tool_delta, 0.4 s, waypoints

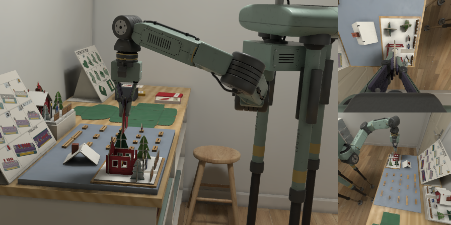R -116 311 1374, -1 100 1, 100 1 -9, 3. Base. Camera 516, 1 22 98, 100 -5 0

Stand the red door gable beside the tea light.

R471532547499500500497 B500500500
